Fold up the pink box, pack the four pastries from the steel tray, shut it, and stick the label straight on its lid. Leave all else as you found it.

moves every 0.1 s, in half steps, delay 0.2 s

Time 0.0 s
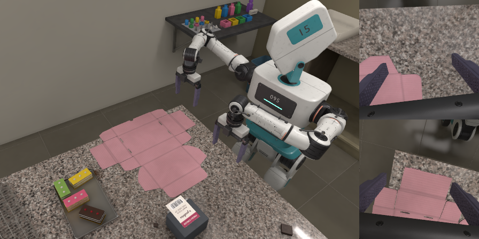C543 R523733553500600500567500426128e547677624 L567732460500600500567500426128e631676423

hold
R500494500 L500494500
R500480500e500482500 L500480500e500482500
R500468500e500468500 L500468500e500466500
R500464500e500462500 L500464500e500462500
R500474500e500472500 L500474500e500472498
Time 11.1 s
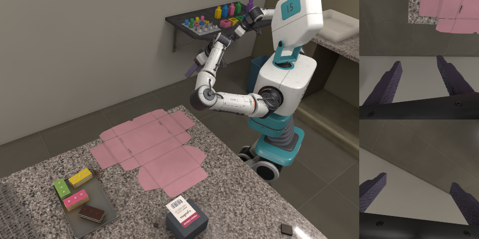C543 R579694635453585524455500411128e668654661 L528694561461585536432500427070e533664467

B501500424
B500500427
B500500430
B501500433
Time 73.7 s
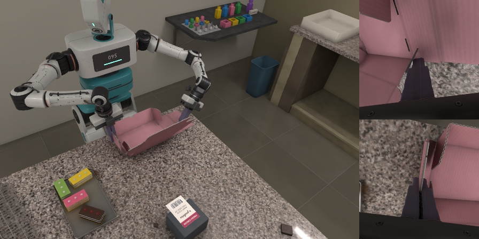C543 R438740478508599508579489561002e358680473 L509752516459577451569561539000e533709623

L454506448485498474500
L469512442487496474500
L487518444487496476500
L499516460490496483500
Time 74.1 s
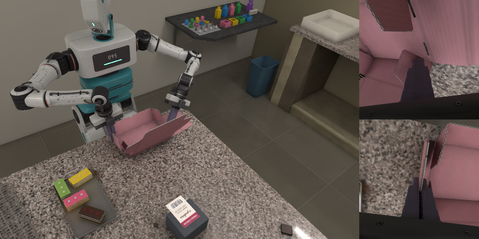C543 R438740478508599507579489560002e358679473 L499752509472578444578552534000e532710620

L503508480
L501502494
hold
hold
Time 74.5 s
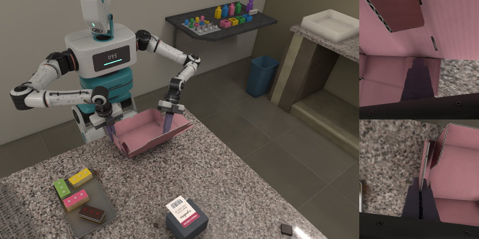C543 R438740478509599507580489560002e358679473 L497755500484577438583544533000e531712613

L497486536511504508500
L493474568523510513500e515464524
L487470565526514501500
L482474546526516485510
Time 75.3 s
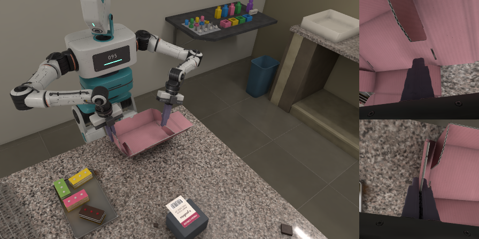C543 R438740478509599507579489560002e358680473 L493746514482590460591531529001e533701609

L499462510510532483500
L499464508510534485511
L501468506510534485500
L503474506510534487513
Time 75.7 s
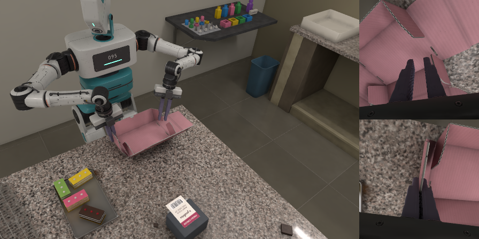C543 R438740478509599507579489560002e358680473 L493739517486595471598518511019e532696603

L505480505509534489500
L508486501509536491515
L508492499509536493500
L510494499509536493515
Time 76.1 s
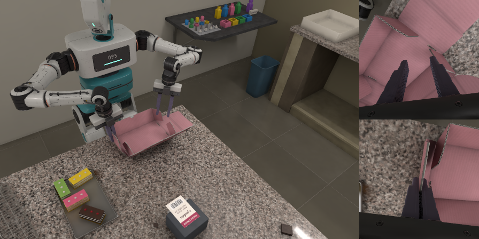C543 R438740478509599507579489560002e358680473 L494733518489598482598508482053e530690595

L510496499509536493500
L510498499509536495516
L510500497509536495500e490486481
Re500498500 L512500498507536495517e490476483
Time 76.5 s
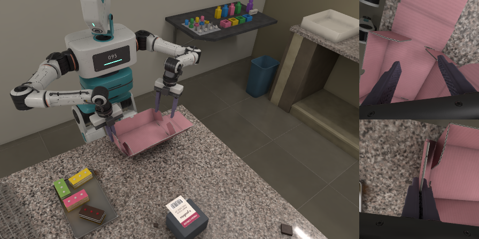C543 R438740478509599507579489560002e358680473 L495731518490599491591506459074e528688591

L513502496507536495500e490472483
L513502496509536495516e488470482
L515502496508536497500e487478478
L512504498508534497500e488478484
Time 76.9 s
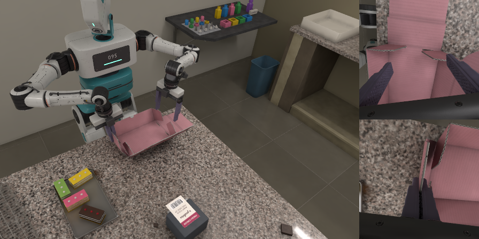C543 R438740478509599507579489560002e358679473 L498732517492600500576506436107e526684587

L508502499504520497500
hold
hold
hold
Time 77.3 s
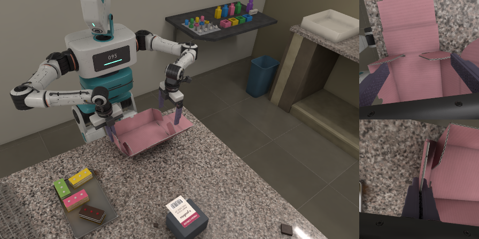C543 R438740478509599507579489560002e358679473 L500732517495600507560509420124e524679583

L496512501
L492524503502500502500
L489528505
L490526503502502502500
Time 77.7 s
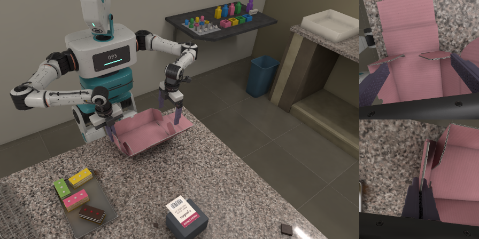C543 R438740478509599507579489560002e358679473 L500733517495600507560508420124e524679583

L494520503504502503500
L497512504506500503500
L493508509
L488508517
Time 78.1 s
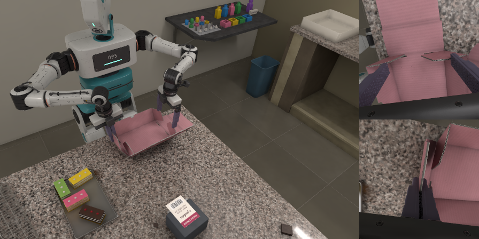C543 R438740478509599507579489560002e358679473 L498738518493599510559512420124e523682582

L485510522
L483510524503500504500
L481510526507500505500
L483510524
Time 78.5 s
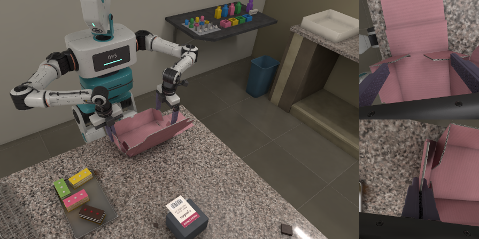C543 R438740478509599507579489560002e358679473 L496739521494599509559511420123e525683585

L490516515495500495500
L497520506483500490478
L502516498
L507512493500500500460
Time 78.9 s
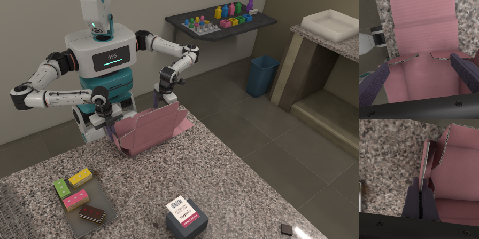C543 R438740478509599507579489560002e358679473 L493740525495599509559510420123e526684587

L510514487502500500460
L510518487500500500460
L507522491500500500500
L507524493498500498460
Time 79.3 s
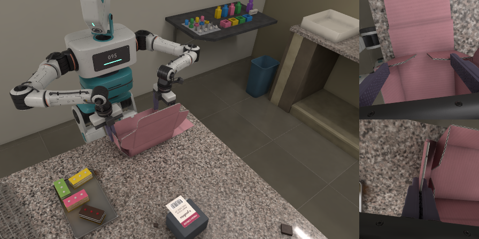C543 R438740478509599507579489560002e358679473 L494741523499600502560502420122e527684589

L504518497498500498460
L502512500500500500476
L500510502
hold
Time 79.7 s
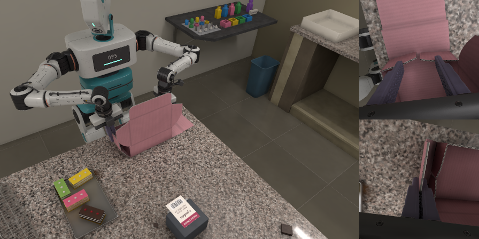C543 R438740478509599507579489560002e358679473 L495743522501600500560500420053e527685589

L498508502502500500496
hold
L497508504502500502500
hold
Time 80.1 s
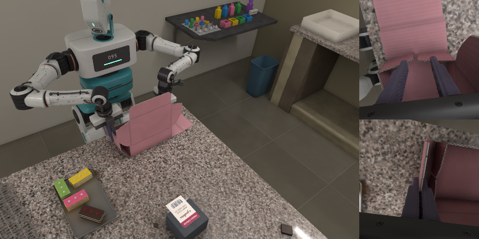C543 R438740478509599507579489560002e358679473 L495744521501600500560499420045e527685589

hold
R500494500500500500500
hold
hold
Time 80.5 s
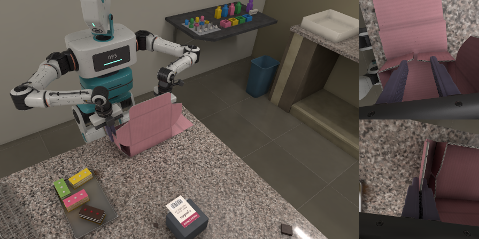C543 R438740478509599507579489560002e358679473 L495744521501600500560499420045e527685589

hold
R500506500500500500520
hold
hold
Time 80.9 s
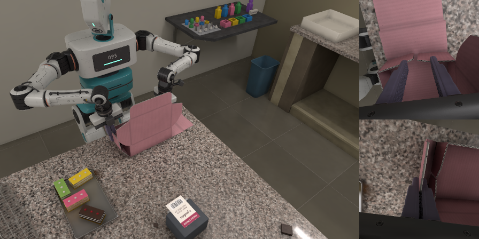C543 R438739478509599507579489560002e358679473 L496744521501600500560499420045e527685589

hold
hold
hold
hold
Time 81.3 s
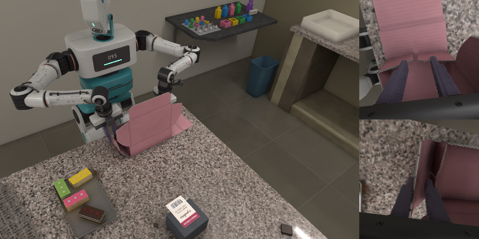C543 R438740478509599507579489560022e358679473 L495744521501600500560499420045e527685589

R501470496
R497428492502502498492
R492412483507502491500
R484424470513500481478
R469462460519498476500
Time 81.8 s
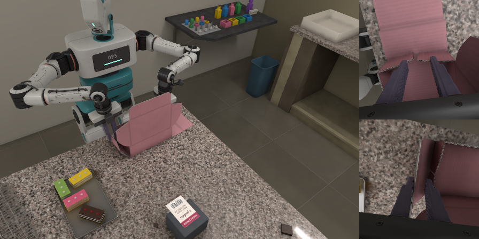C543 R438730477510599508579487560022e356676473 L495744521501600499560499420045e527685589

R455504458524500473500
R455544462524500471500
R460568469522500471509e420544524
R489564492519500474500e449532518
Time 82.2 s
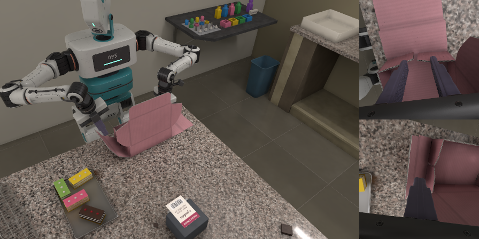C543 R431723469526594521575467557000e344680475 L495744521500600499560499420045e527686589

R526544519515500480534
R548522536510500487500
R551508541505500493540
R551504539502500498539
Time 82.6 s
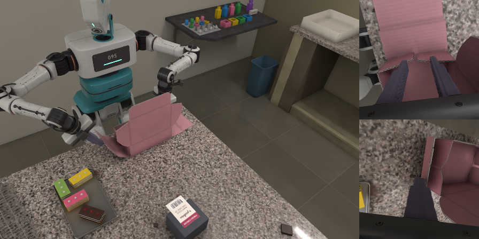C543 R431737469545583535566444550007e334688478 L495744521500600500560499420045e527686589

R551506539500500502521
R551510539
R551518539
R544528534497500504500e540498489
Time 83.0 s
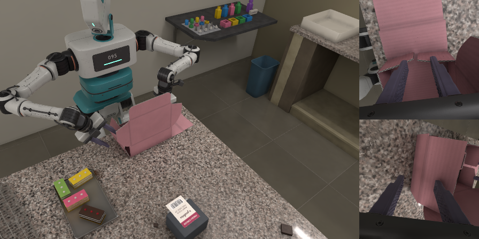C543 R442737477546582536565442549060e341689476 L495744521500600500560499420045e527686589

R539534529493500509500
R527534522486500516500
R518530516483500524500
R509524507480500528500
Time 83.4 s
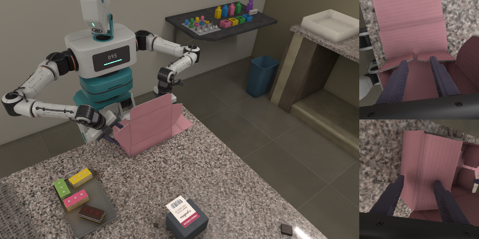C543 R450742483543584533567445551060e347689474 L495744521500600500560499420045e527685589

R504522503478500527496
R500522500481500526500
R500522498481500526488
R497526496481500526500
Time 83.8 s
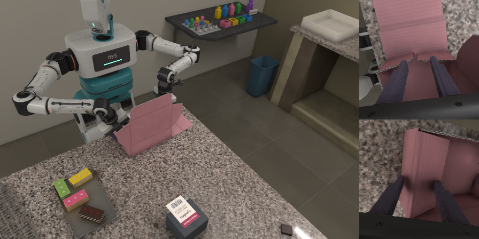C543 R453748486525595519576469557058e363684472 L495744521500600500560499420045e527686589

R497532496481500524490
R491534493483500520483
R491536493488500517490
R493528493495500509490
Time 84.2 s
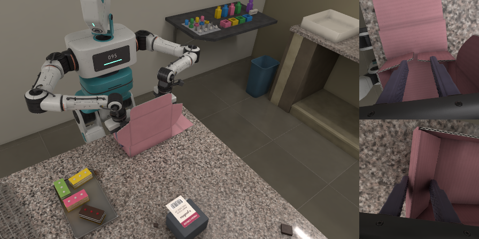C543 R452752485508599506579490560040e372682472 L495744522501600500560499420044e527685589

R491514493500500502469
R491508493e488496498
R493506493
R495504495
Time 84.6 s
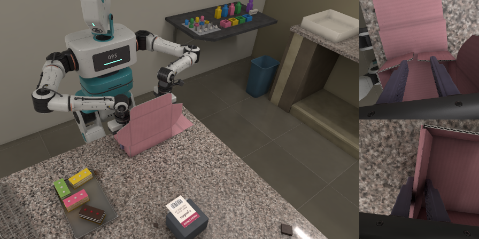C543 R450757483500600500579500561018e376682473 L495744522500600500560500420044e527685589

hold
R496502497
hold
hold
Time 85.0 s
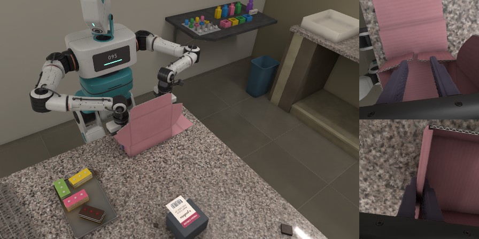C543 R449757483500600501579499561010e375682473 L495744522500600500560500420044e527686589

R498500498
L500508502502500500517
L494490503500494500500
L485460506496482499510
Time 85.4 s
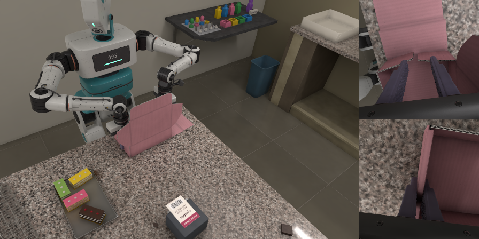C543 R449757483500600500579500561008e375682473 L495744522500600500560500420044e527686589

L477448505490472499500
L473462505488468498486
R500500500500500500500 L472480500486468498500
L470486498486468498469
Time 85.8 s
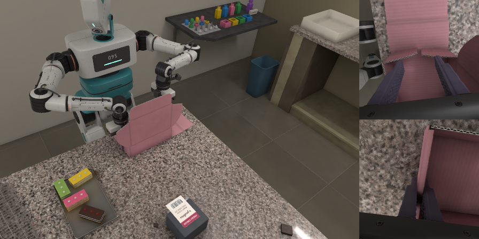C543 R448757482500600500580500560008e374682473 L492737523501600496569496428061e528683590

L470490498486466498500
L472492498486466498491
L472492498488466500500
L472492498486468500492e495484493
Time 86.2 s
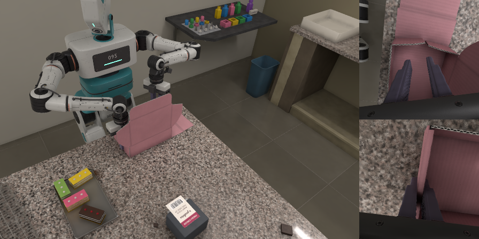C543 R448757482500600500580500560008e374682473 L486733523506599486585488448030e528681590

L470494498486468500500e495488491
L470496496485468504496e493496489
L471498494485468506500
L471498494483468506500
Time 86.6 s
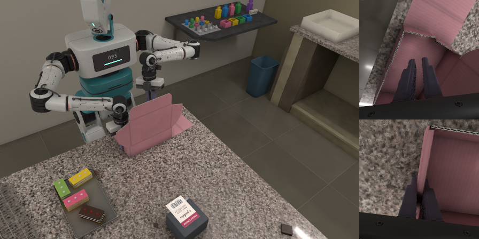C543 R448757482500600500580500560008e374682473 L479732522511597476596483476008e526679588

L471500492483468506500
L469502492483470508500
L469502490483470510500
L471502490483470510492
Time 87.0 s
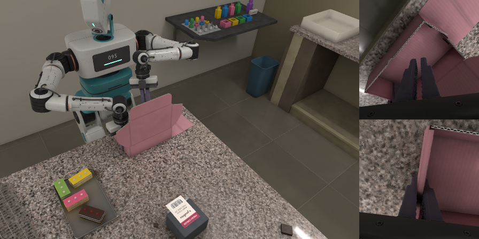C543 R448757482500600500580500560008e374682473 L473731521513594468599486499008e525679585

L469502488481472510500
L467502488479472509500
L462504481477474509500
L456506470473480507500
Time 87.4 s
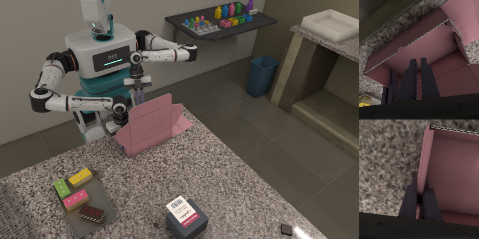C543 R448757482500600500580500560008e374682473 L465732518515589457597496525008e521680580

L451506459469492502500
L446506449468504498500e467506461
L445508440469514494500
L444508438469518492500
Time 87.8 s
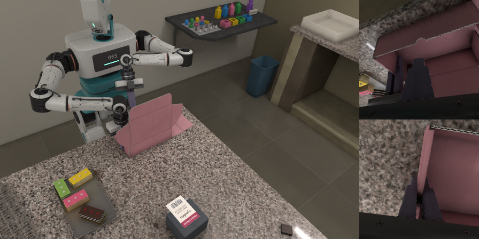C543 R448757482500600500580500560008e374682473 L455733511518579441593506536000e514683571

L445512442475516493500
L448518451483512494500
L464516467490508497500
L484508486
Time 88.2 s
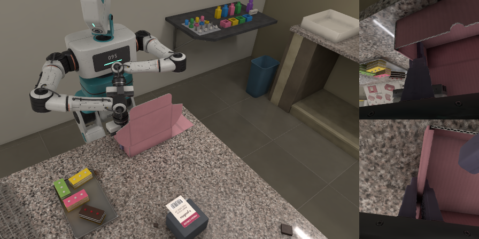C543 R448757482500600500580500560008e374682473 L443735498514564425597507524000e506687563

hold
hold
hold
L502506500
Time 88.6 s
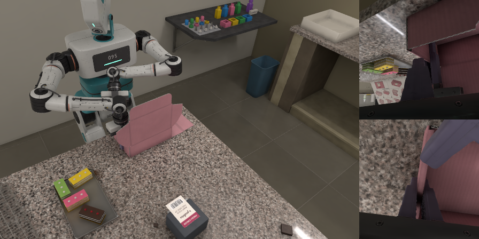C543 R448757482500600500580500560008e374682473 L439737495513562422597506521000e504688562

L502512500
R500502500 L502514500e498502500
R500506500 L500514500
R498510498 L500512500
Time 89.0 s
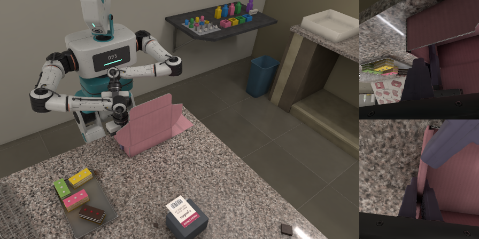C543 R448757482500600500580500560008e374682473 L440738495513562423597506521000e504689562

R498512498 L502516500500500500500
R498516498 L502522502
R497520496 L504528503
R497522496 L504532503
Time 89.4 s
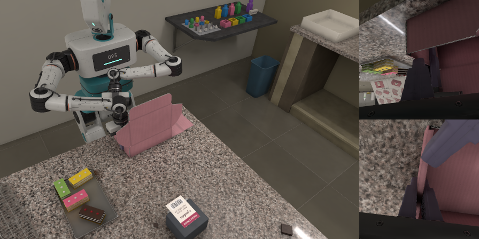C543 R448757482500600500580500560008e374682473 L440739495513560421597507521000e504689562

R497526496 L504536503
R495530493 L504542503
R495530493 L504542503
L504540503
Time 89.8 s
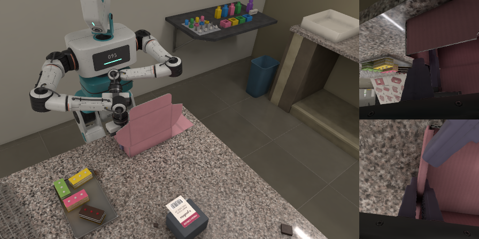C543 R448758482500600500580499560009e374682473 L440740495513558420597508521000e504691562

hold
hold
hold
hold
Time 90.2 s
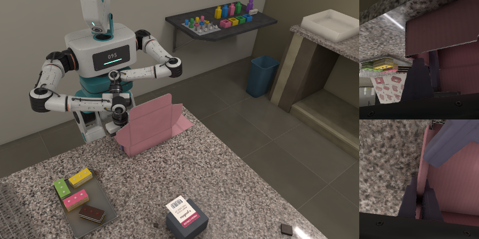C543 R448758482501600500580499560009e374683473 L440740495513557419597508521000e505691562

hold
L519498513516496500500e507480505
L537462525520490503510e521458513
L561450540520480505509
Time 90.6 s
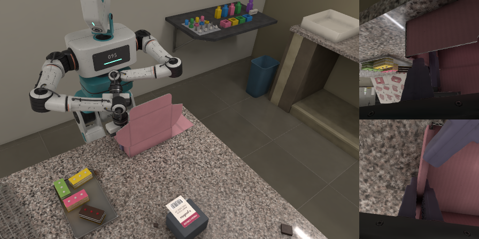C543 R448758482501600500580499560009e374682473 L440740496513558419597508521000e505690563

L578462551519474507515
L588480556521470507500e537476539
L589488558521468507516
L591492558523472509500
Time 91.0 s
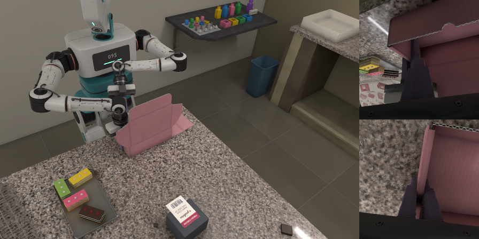C543 R448758482501600500580499561009e374682473 L452732504520568429593508535008e511685568

L595496557523476511509
L598502553524486513500
L597506547524494515509
L597508545524498517500e548502611
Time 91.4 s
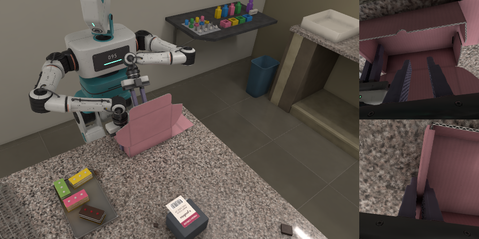C543 R448758482501600500580499561009e374683473 L471730517528580446584507554033e522683581

L595508545524500517510
L595506543522500517500
L595510543522500517509
L593522542526498518500
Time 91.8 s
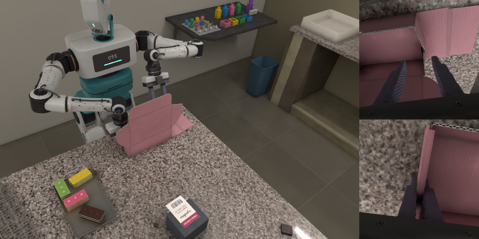C543 R448758482501600500580499561009e374683473 L495731529516592464582508557052e535685610

L586540537528498520507
L567566529528500520500
L546588520526500516500
L529596512521500511500e497528490
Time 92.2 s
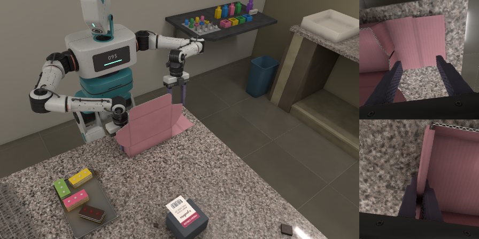C543 R448758482501600500580499561009e374683473 L513735537504598480580509559068e536688619

L517588506513500506500e497526492
L510554501506500503500e499512496
L502518498502500500503e500504500
hold
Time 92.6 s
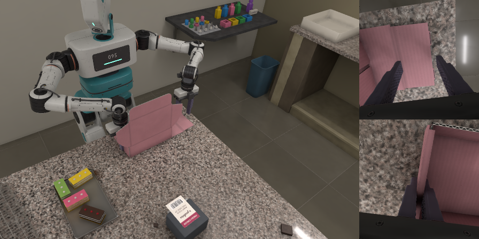C543 R448758482501600500580499561009e374683473 L520756541494600496579508560068e535694618

hold
hold
hold
hold
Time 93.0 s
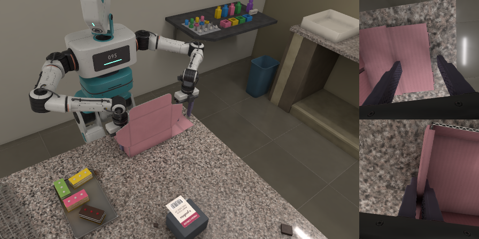C543 R448758482501600500580499561009e374683473 L520756541494600496580508560071e535694618

hold
hold
L503504494
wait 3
L499510496
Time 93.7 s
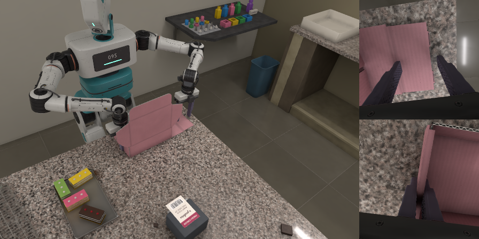C543 R448758482501600500580499561009e374683473 L520757541494600496580507560071e535694617

L497518496500498500500
L499520496
L499516496
L491510489
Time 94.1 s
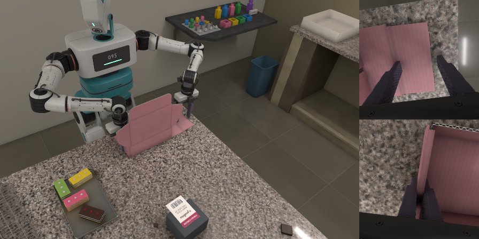C543 R448758482501600500580499560009e374683473 L520758540494600496579507561071e535695617

L484506484
L477506479
L476506481
L482506484499502504497
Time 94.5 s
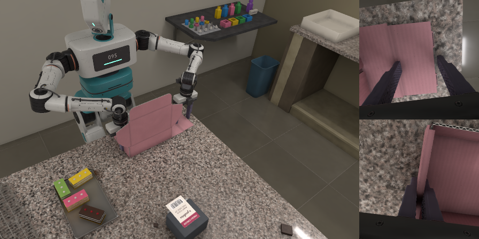C543 R448758482501600500580499560009e374683473 L518760539495600496579506561072e535696614

L482502486
L482492486
L484480484
L484470484
